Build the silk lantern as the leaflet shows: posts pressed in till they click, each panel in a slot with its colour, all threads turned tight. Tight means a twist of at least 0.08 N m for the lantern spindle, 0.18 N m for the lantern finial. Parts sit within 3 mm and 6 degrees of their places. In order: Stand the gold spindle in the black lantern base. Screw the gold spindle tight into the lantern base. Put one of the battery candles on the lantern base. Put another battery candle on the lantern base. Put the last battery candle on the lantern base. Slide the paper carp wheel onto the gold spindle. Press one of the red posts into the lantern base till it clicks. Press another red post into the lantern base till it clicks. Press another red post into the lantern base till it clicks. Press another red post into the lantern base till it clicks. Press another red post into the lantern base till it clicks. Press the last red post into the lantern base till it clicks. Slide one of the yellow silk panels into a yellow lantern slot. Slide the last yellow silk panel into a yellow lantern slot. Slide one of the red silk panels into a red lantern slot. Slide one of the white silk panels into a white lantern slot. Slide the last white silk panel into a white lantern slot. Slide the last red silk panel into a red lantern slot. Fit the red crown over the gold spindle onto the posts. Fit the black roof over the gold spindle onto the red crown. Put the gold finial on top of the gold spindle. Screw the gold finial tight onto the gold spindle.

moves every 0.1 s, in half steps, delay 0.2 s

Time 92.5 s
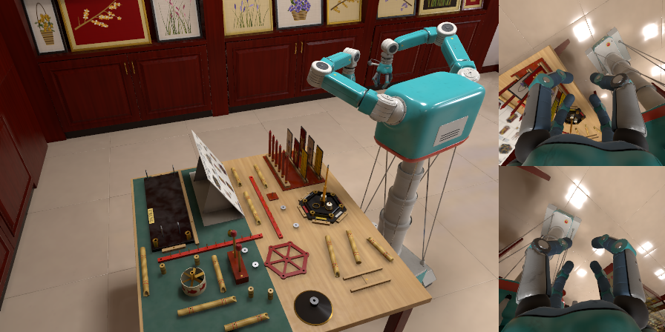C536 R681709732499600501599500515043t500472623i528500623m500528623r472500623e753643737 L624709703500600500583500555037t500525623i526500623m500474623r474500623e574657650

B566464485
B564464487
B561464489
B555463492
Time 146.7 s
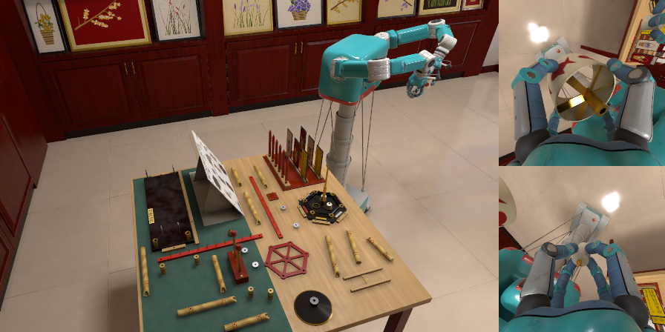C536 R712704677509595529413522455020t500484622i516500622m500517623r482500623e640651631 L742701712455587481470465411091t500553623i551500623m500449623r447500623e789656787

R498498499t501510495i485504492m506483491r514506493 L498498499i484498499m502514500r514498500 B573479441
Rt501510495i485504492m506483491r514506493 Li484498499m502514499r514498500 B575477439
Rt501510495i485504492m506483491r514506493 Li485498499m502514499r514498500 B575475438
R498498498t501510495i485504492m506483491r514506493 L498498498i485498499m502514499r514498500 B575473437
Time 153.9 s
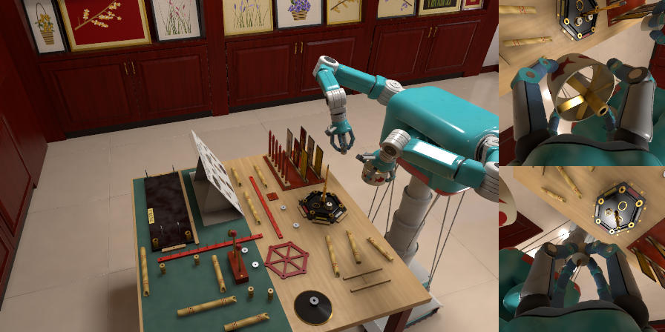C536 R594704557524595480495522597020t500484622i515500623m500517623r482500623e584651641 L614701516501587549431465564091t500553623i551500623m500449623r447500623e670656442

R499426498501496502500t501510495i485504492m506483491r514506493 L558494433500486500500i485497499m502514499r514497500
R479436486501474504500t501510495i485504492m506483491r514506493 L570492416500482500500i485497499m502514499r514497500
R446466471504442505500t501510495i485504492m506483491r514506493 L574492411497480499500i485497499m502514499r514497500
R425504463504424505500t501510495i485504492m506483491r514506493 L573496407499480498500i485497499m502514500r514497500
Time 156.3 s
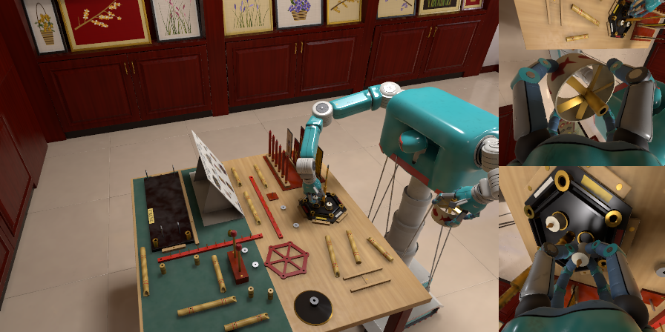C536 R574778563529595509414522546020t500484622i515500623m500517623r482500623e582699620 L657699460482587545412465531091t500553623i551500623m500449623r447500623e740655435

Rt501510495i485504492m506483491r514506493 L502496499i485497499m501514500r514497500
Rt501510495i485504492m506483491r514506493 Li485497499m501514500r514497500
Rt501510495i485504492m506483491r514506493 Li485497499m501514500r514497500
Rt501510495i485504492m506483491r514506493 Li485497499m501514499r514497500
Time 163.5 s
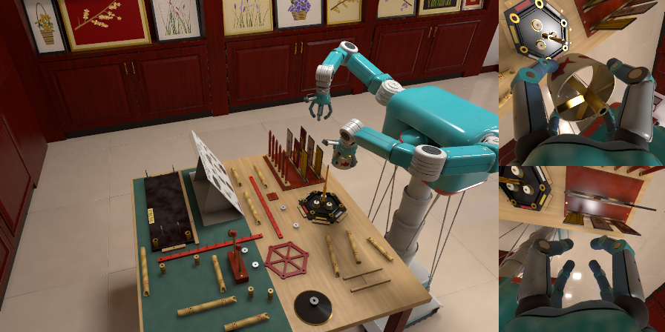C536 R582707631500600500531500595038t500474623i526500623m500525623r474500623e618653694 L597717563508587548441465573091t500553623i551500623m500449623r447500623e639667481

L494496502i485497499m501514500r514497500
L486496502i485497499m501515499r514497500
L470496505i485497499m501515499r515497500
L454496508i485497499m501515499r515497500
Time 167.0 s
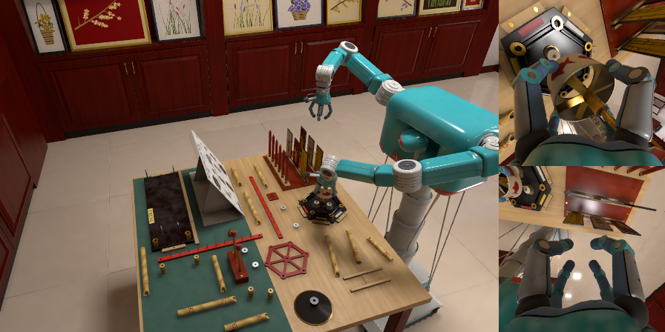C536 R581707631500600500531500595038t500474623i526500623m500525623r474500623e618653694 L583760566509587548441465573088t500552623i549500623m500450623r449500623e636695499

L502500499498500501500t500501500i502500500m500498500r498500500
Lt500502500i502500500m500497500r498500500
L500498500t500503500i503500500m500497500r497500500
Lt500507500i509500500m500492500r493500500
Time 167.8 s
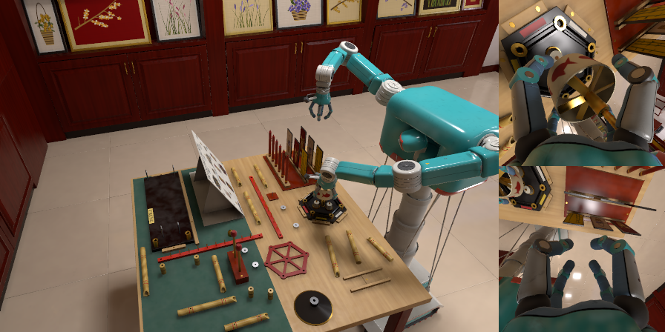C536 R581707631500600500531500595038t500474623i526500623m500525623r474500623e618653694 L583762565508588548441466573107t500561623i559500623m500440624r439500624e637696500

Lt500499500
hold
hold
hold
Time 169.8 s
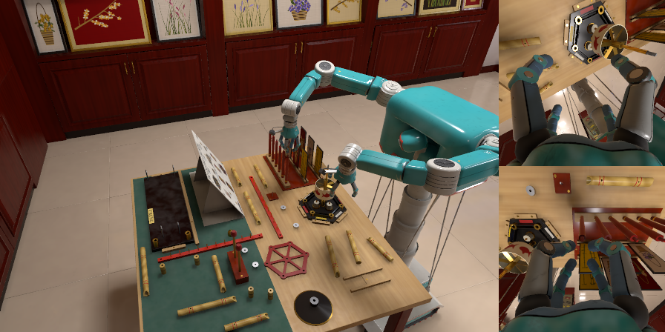C536 R542738604501600500546499589030t500478623i521500623m500521623r479500623e586667660 L590726523506593536431478569106t500560623i559500623m500440624r440500623e647667463

R503500503499500503500 L532438393489488497500
R502496499 L543446392489488497500
L555452396489488497500
L572462403486488496500
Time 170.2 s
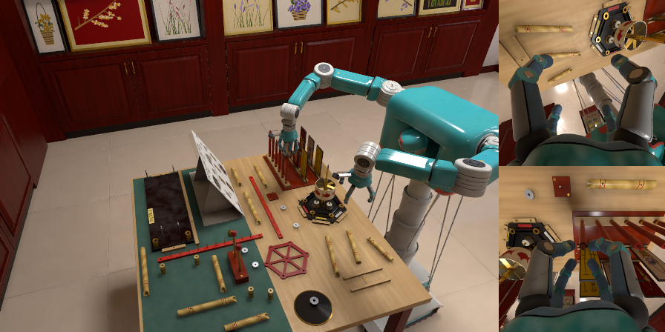C536 R542740605500600500546500589030t500478623i521500623m500521623r479500623e585668661 L597713499504596528425484564106t500560623i559500623m500440624r440500623e660659450

L584470410487488498500
L596482419487486498500
L604490426487486498500e606478457
L608494431487488498500
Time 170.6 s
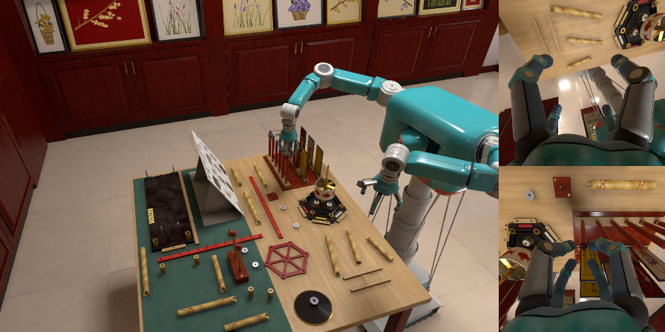C536 R543740605500600500546500589030t500478623i521500623m500521623r479500623e585668661 L614707479503598519419491557106t500560623i559500623m500440624r440500623e679653438

L611496434487488500500
L612498436487488500500
L609498435489488499500
L607498436489488499500
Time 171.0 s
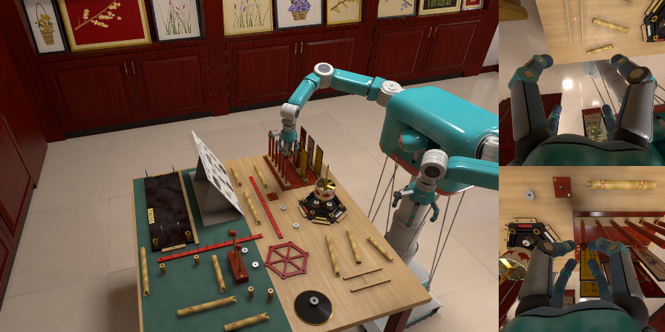C536 R543740605500600500546500589030t500478623i521500623m500521623r479500623e585668661 L638707463501600509414496550106t500560623i559500623m500440624r440500623e705651431

L602498439489488499500
L582496454490490501500
L555498469494494500500
L527498485497496499500
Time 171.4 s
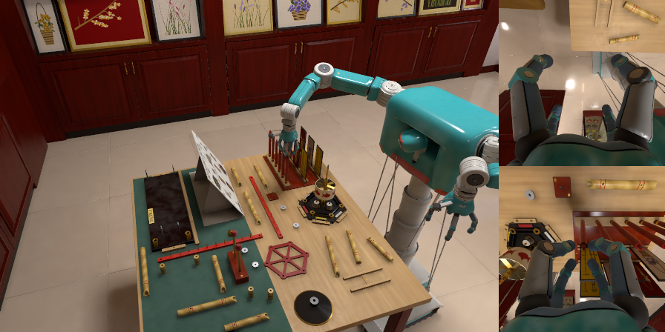C536 R543740605500600500546500589030t500478623i521500623m500521623r479500623e585668661 L659707450500600502409499542106t500560623i559500623m500440624r440500623e730653432

L509498495
hold
hold
hold
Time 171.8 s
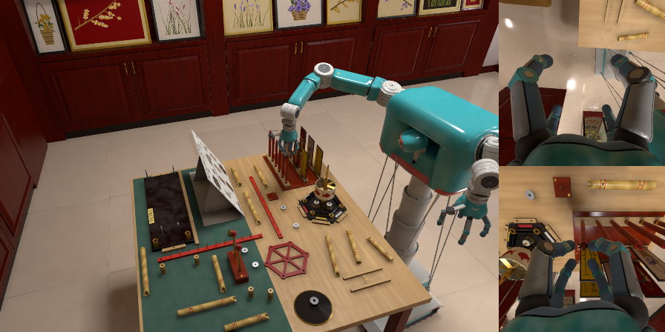C536 R543740605500600500546500589030t500478623i521500623m500521623r479500623e586668661 L662707448500600500409500541106t500560623i559500623m500440624r440500623e734653433

R499516503
R497534505
R497542505 L500498500
R501538502
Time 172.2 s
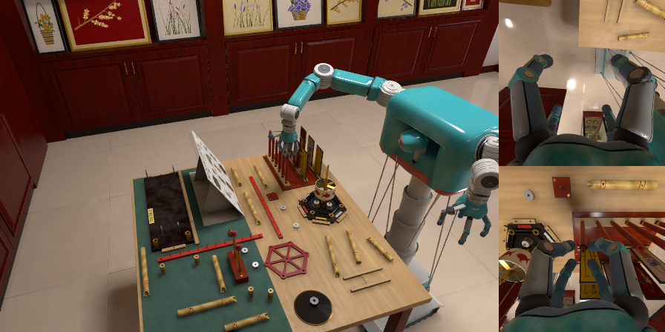C536 R542744605500600500546500589030t500478623i521500623m500521623r479500623e585670660 L662707448500600500409500541106t500560623i559500623m500440624r440500623e734653433

R502530499
R502518499
R501508502
hold
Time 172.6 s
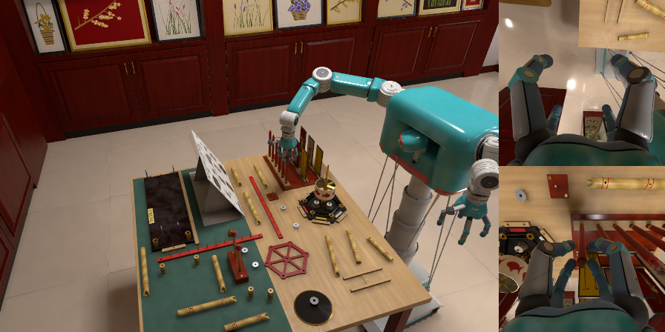C536 R542751605500600500546500589030t500478623i521500623m500521623r479500623e584673660 L662707448500600500409500541106t500560623i559500623m500440624r440500623e734653433

hold
R502496499t500505500i496500500m500496500r504500500
Ri495500500m500495500r505500500
Rt500505500i495500500m500495500
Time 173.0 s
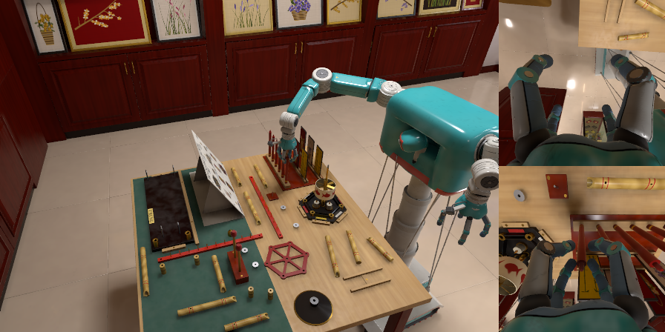C536 R542751605500600500546500589028t500479623i521500623m500521623r479500623e584673660 L662707448500600500409500541106t500560623i559500623m500440624r440500623e734653433

Rt500505500i494500500m500495500r505500500
Rt500505500i494500500m500495500r505500500
Rt500505500i494500500m500495500r505500500
Rt500505500i494500500m500495500r505500500
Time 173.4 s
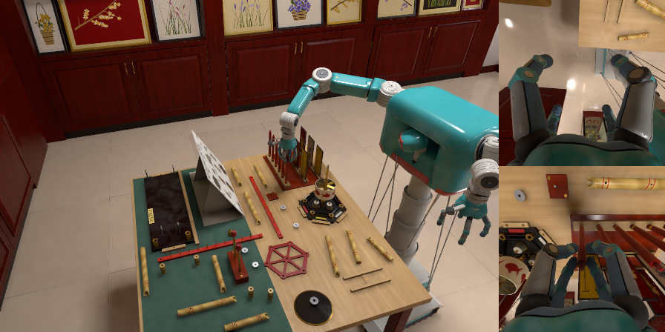C536 R542751605500600500546500589016t500486623i514500624m500515623r485500623e584673660 L662707448500600500409500541106t500560623i559500623m500440624r440500623e734653433

Rt500505500i494500500m500495500r505500500
Rt500506497i491500496m500491496r508500496
Rt500516489i476500482m500476483r524500483
Rt500526480i465500467m500464468r535500469
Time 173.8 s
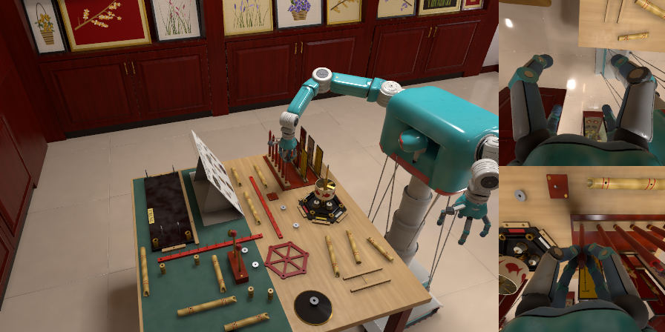C536 R542751605500600500546500589010t500489624i511500625m500512624r488500624e584673660 L662707448500600500409500541106t500560623i559500623m500440624r440500623e734653433

Rt500528477i463500463m500463464r537500465
Rt500527478i463500465
Ri464500465r536500466
Rm500464466
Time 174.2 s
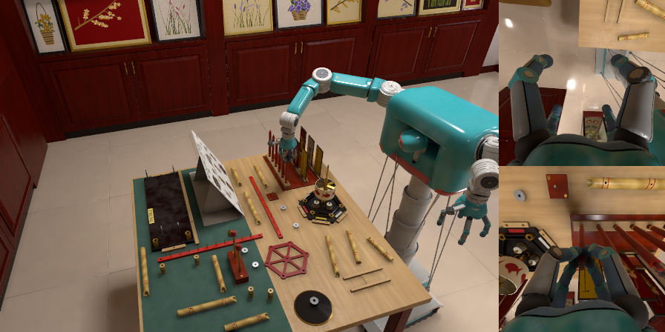C536 R542751605500600500546500589007t500491622i509500623m500511623r489500622e584673660 L662707448500600500409500541106t500560623i559500623m500440624r440500623e734653433

hold
hold
R500484500
R502470499
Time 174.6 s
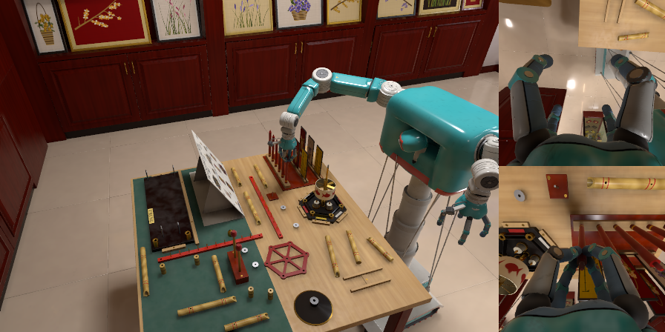C536 R542751605500600500546500589007t500491622i509500623m500511623r489500622e584673660 L662707448500600500409500541106t500560623i559500623m500440624r440500623e734653433

R506452492
R511440475
R525450441
R542470409
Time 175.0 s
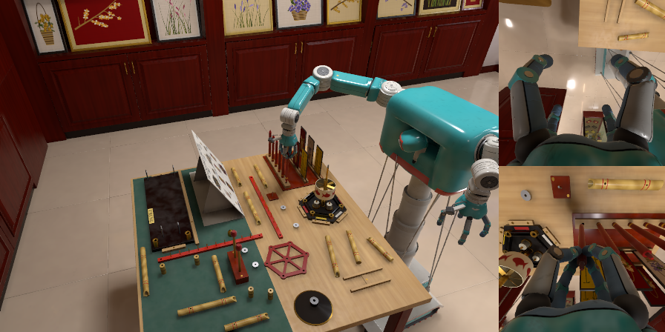C536 R543742603500600500546500589007t500491622i509500623m500511623r489500622e585669660 L662707448500600500409500541106t500560623i559500623m500440624r440500623e734653433

R547480392
R548480390e484486423
R549478392e487486420
R550478393
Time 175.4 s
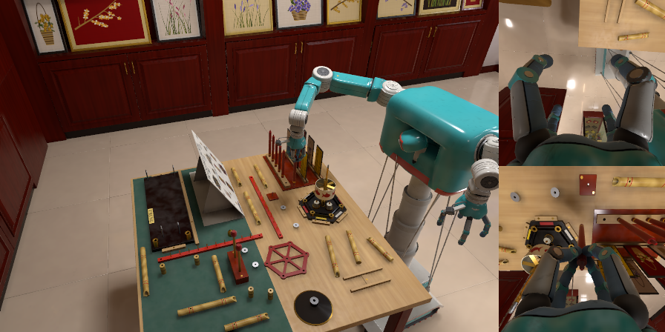C536 R552737581500600500546500589007t500491622i509500623m500511623r489500622e581667646 L662707448500600500409500541106t500560623i559500623m500440624r440500623e734653433

R552478395499500498500
R557480397
R567480402
R580484415
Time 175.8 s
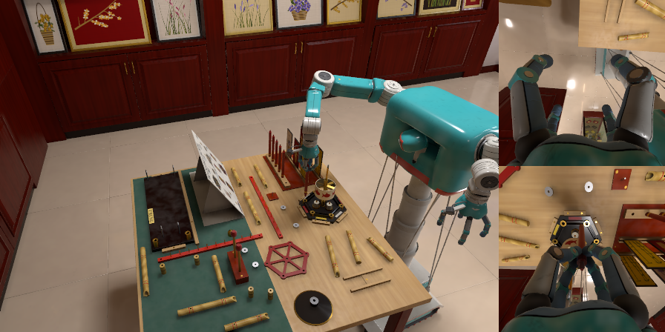C536 R564733558501600500546499589007t500491622i509500623m500511623r489500622e580666628 L662707448500600500409500541106t500560623i559500623m500440624r440500623e734653433

R597492441
R602502465
R577526484
R542548493
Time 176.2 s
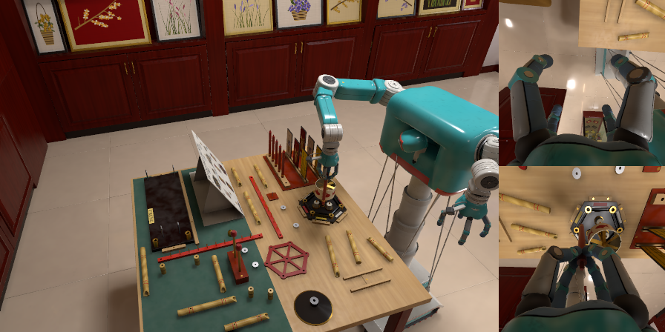C536 R583732544501600500546499589007t500491622i509500623m500511623r489500622e582664616 L662707448500600500409500541106t500560623i559500623m500440624r440500623e734653433

R516548499
R506534500
R503516501
hold
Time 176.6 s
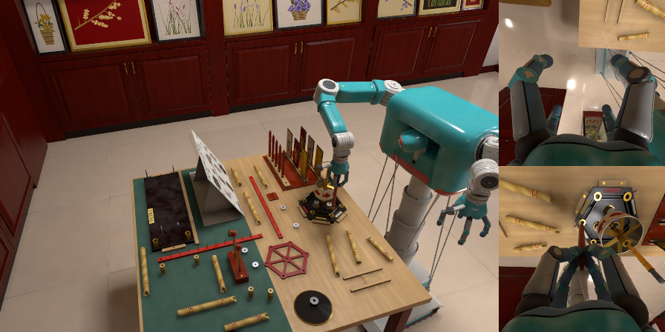C536 R589742543501600500546499589007t500491622i509500623m500511623r489500622e581669613 L662707448500600500409500541106t500560623i559500623m500440624r440500623e734653433

hold
hold
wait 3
R501504502501500502500
R499510504
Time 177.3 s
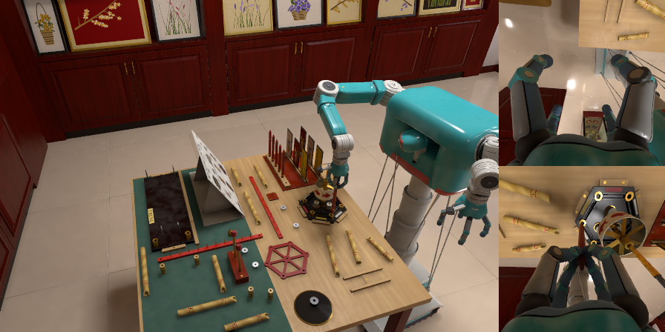C536 R589742543501600500546499589007t500491622i509500623m500511623r489500622e581670613 L662707448500600500409500541106t500560623i559500623m500440624r440500623e734653433

R501512504503500501500
R501510502e501498497
R503514501
R502514499
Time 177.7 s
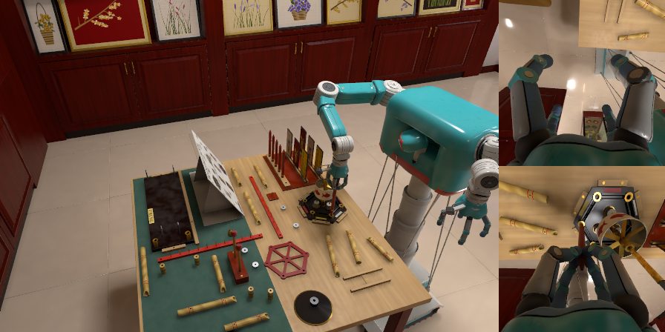C536 R589745544500600501546499589007t500491622i509500623m500511623r489500622e581670613 L662707448500600500409500541106t500560623i559500623m500440624r440500623e734653433

R500510500
R501502502
Rt500526479m500463465r536501467
hold
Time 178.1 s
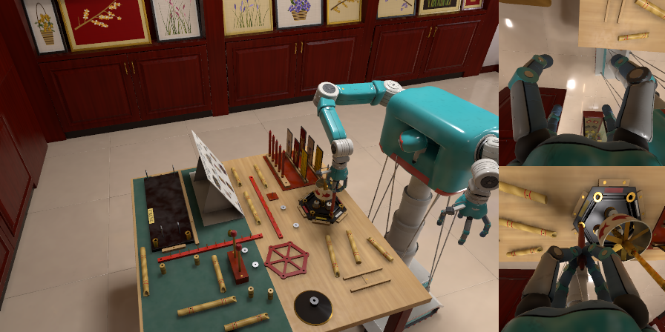C536 R589748544500600501546499589007t500491622i509500623m500511623r489500622e581671612 L662707448500600500409500541106t500560623i559500623m500440624r440500623e734653433

R502498499
R502504499
R501512502
R501514502
R501514502
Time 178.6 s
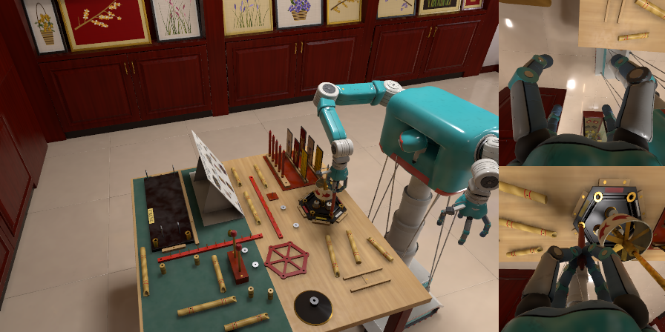C536 R589749544500600501546499589007t500491622i509500623m500511623r489500622e581672612 L662707448500600500409500541106t500560623i559500623m500440624r440500623e734653433

R501518502500500500500
R501522504
hold
hold
